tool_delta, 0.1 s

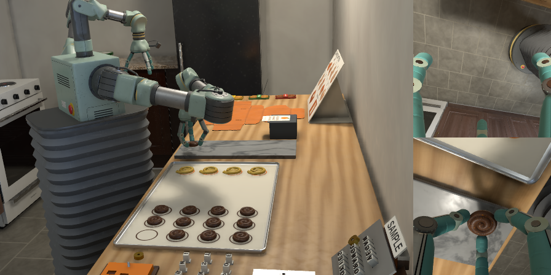R -92 587 1785, 0 100 0, -93 0 36, 40, tips 0 -28 146, 24 14 146, -25 14 146. L -343 405 2407, 0 100 0, 53 0 -85, 142, tips 0 82 147, 71 -41 147, -71 -41 147. Base. Camera 651, -2 31 95, 100 7 0

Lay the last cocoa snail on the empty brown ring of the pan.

R561437499500500500485t500503499i496498499m503498499 L500501499500500500500 B500500500
